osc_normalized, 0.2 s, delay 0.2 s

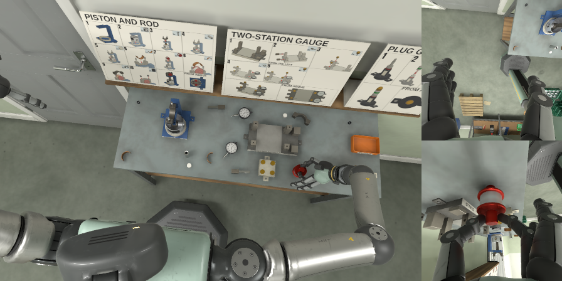R 425 -516 75, 16 56 -81, -96 27 -1, 19, tips 0 -19 144, 23 78 145, 0 17 146, -23 78 145. L 437 470 509, 0 0 -100, 0 -100 0, 126, tips 0 76 145, 23 -74 147, 0 -74 147, -23 -74 147. Base. Camera 165 -145 1307, 27 3 -96, 12 -99 0

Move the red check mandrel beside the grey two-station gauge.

[0.000, 0.000, 0.000, 0.000, 0.000, 0.000, 0.22, 0.000, -0.053, 0.005, 0.000, 0.063, -0.047, 0.000, 0.051, 0.005, 0.000, 0.044, -0.028, 0.000, 0.000, 0.000, 0.000, 0.000, 0.000, -1.00, 0.000, 0.000, 0.000, 0.000, 0.000, 0.000, 0.000, 0.000, 0.000, 0.000, 0.000, 0.000, 0.000, 0.000, 0.000]
